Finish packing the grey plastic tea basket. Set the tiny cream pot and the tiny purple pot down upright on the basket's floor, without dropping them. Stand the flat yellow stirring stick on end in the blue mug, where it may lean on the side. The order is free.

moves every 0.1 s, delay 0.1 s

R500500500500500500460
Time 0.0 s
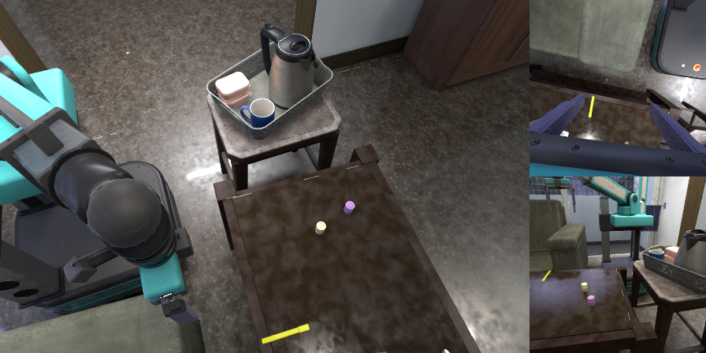C559 R465655290500600500466500594128e447592305

R503502503500500500460
R509506506500500500460
R517513512
R524519519
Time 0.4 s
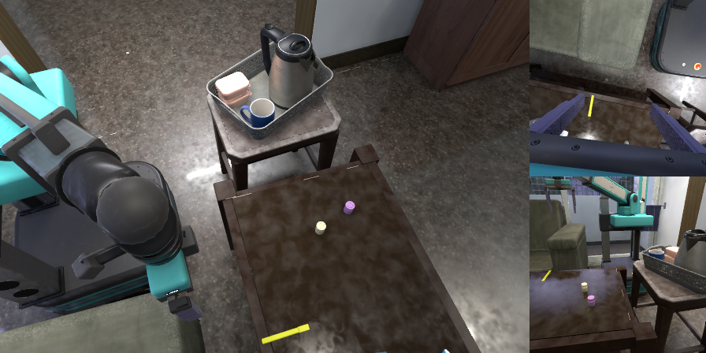C559 R469657292500600500466500594108e450595307

R531525524500499499460
R536529527501499498470
R539530528501499497500
R539530528501499497500
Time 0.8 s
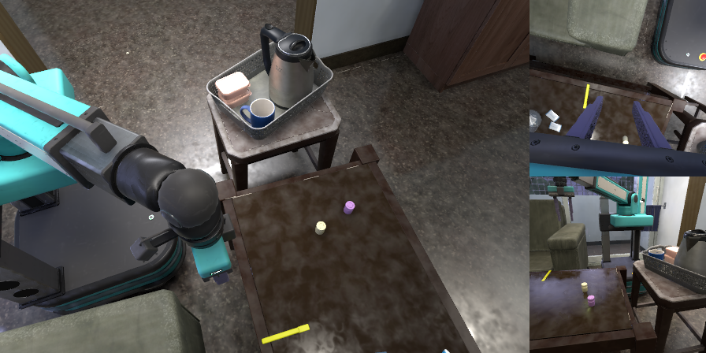C559 R483669303502600500464500593058e461604315

R539530528501498497500
R540530528502498496500
R540529529502499496500
R539529529502499496500
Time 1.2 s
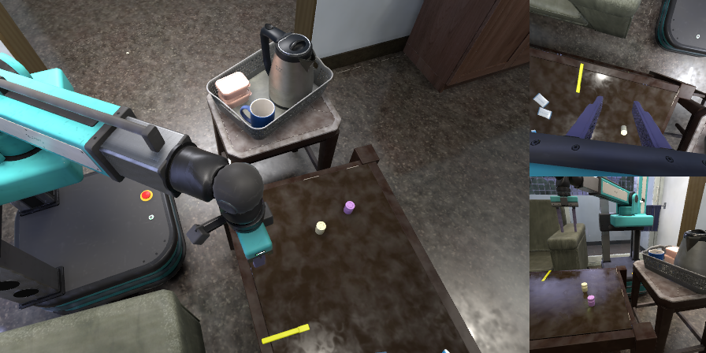C559 R500682315506600502462500593058e474615324

R539529529501498497500
R539530529501498497500
R539531529502498496500
R538531529502499496500
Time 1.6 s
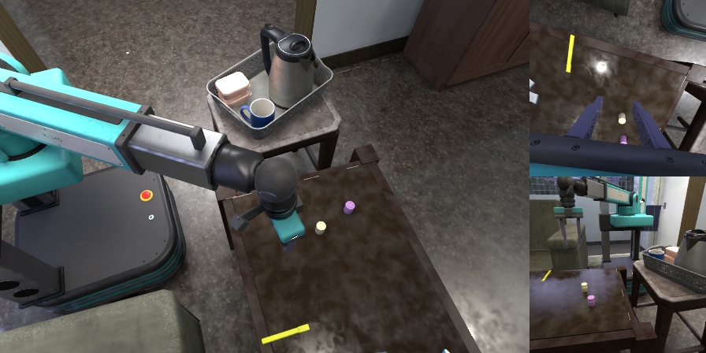C559 R517695327510599504460500592058e487626332

R537531528501499496500
R537532528501499497500
R535534527502498497500
R534535526
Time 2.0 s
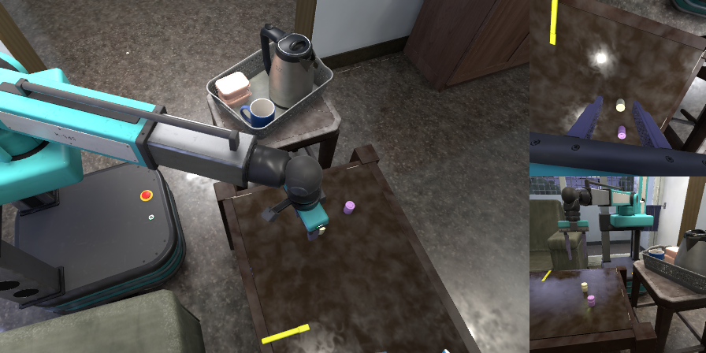C559 R533709339514599506458500591058e499639341

R529533522501499498500
R522530517
R514525511
R508520507
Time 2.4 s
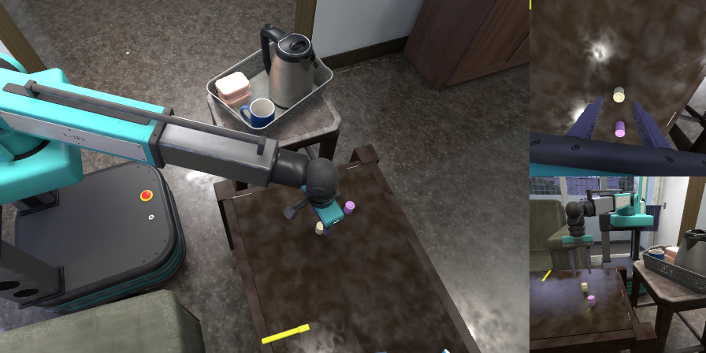C559 R542722346515599507457500590058e508650346

R504513503
hold
hold
hold
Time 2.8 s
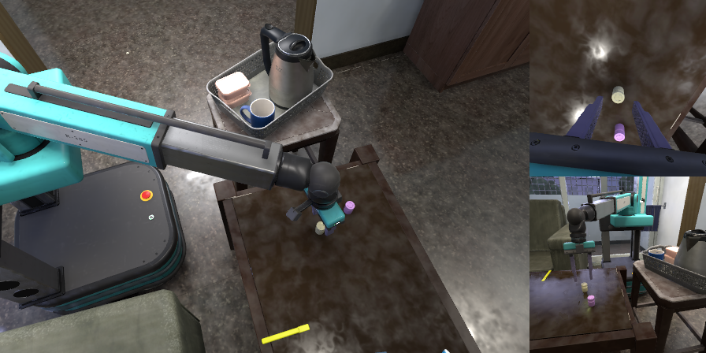C559 R543725347515599507457500590058e509653347

hold
R500508500
R501516500
R501523500
R500526500
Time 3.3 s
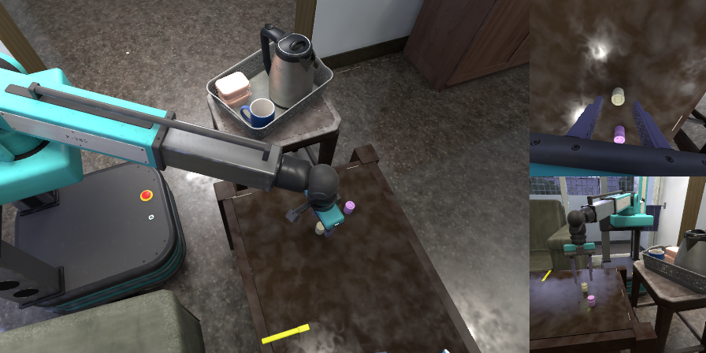C559 R544730347515599507457500590058e509658347

R500522500
R500515500
R500508500
hold
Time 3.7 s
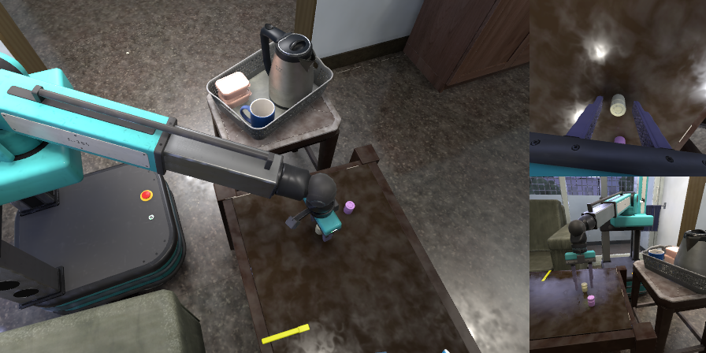C559 R544738347515599507457500590058e509664347

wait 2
R500500500500500500460
R500500500500500500460
R500500500500500500460
hold
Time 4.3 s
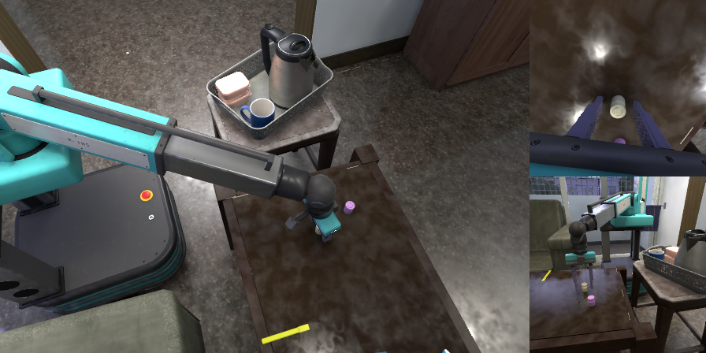C559 R544738347515599507457500590054e509664347

R500499500500500500460
R500499500500500500473
R500500500
hold
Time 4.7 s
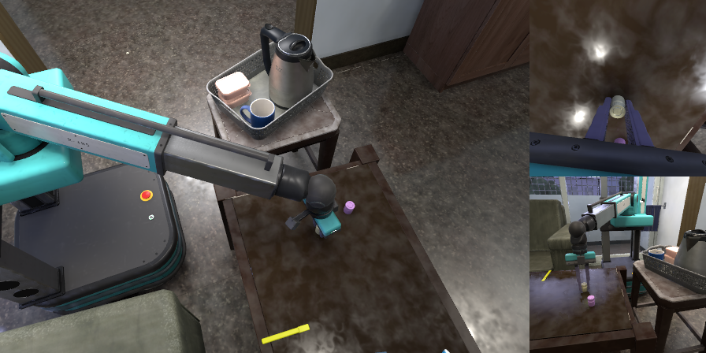C559 R544738347515599507457500590026e509664347

R500496500
R500489500
R499480503
R497470508
R493464517
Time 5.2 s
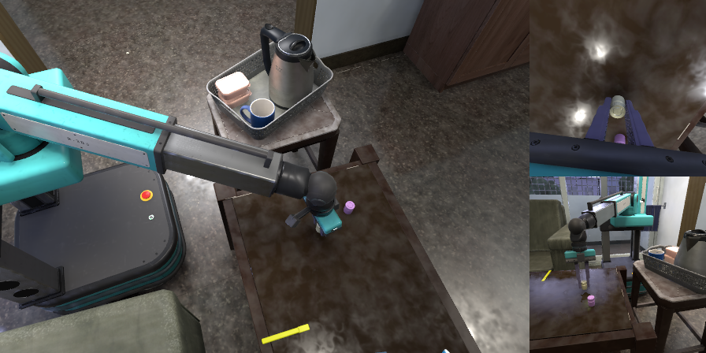C559 R543732348515599507457500590026e508657348

R489464529
R485468539
R483472543500499500500
R482474545
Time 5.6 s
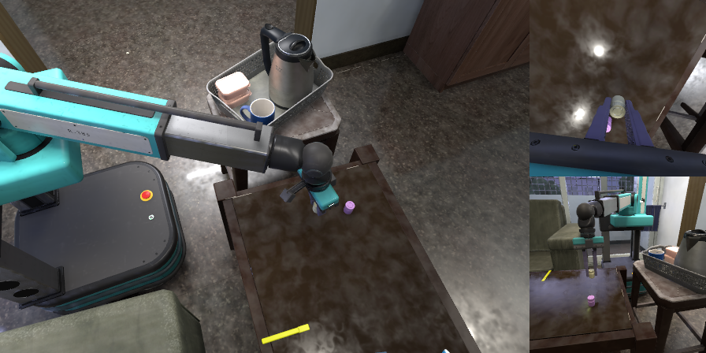C559 R538718361516599507457500590026e502645362

R481477545
R480478545501499500500
R480479546501498500500
R480479546
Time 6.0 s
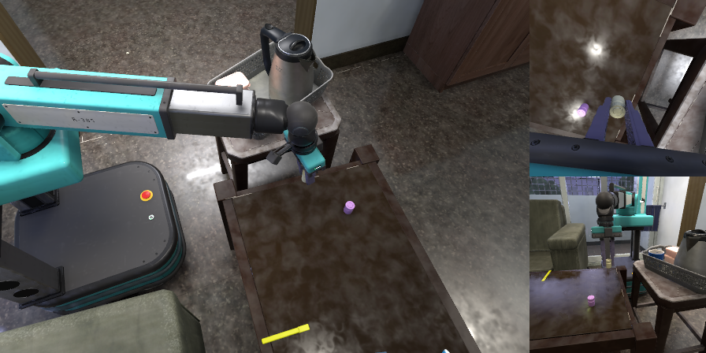C559 R530708380516598507456500590026e493637378

R480480546500499501500
R479481546
R479481547501498500500
R479481546
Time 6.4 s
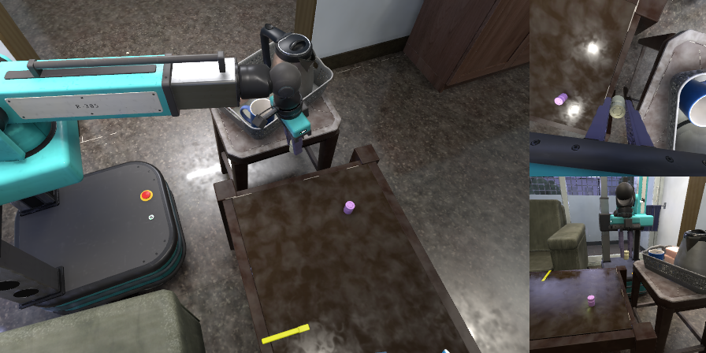C559 R522699400516599507455501589026e485630394

R479481546
R479481547500499501500
R479482547500498501500
R480484547
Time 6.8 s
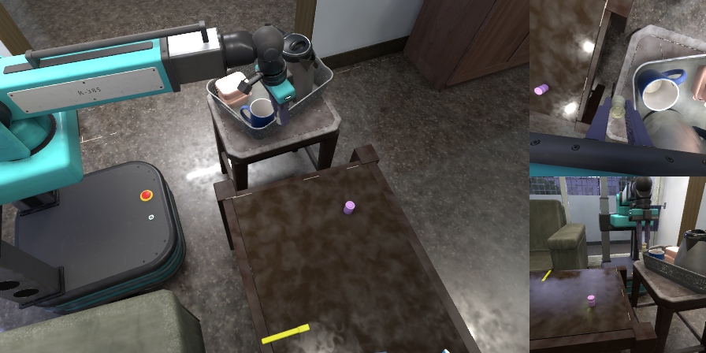C559 R513691420515599507453501588026e477623411

R479486548
R480487549501499500500
R481489550501498500500
R483493551
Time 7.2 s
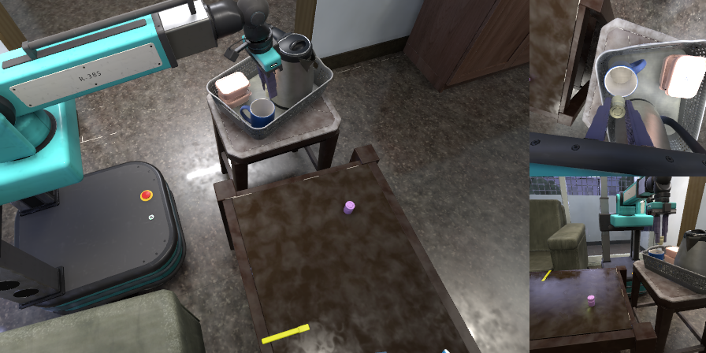C559 R503685443515598508451501587026e470618428

R484497551
R485502551501499501500
R486508550
R489513544
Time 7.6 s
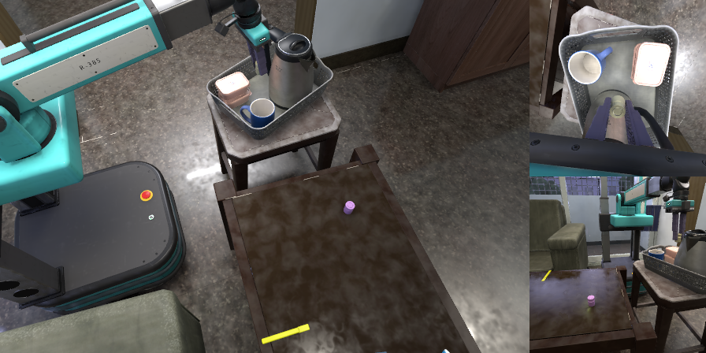C559 R498685462515599508450500587026e466619446

R492517534
R495518523
R497517512
R498512505
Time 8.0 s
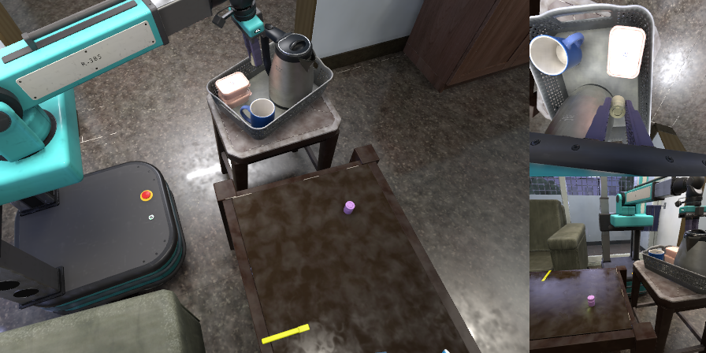C559 R495692475514599509450500587026e464625455

R500505502
hold
hold
R500500499
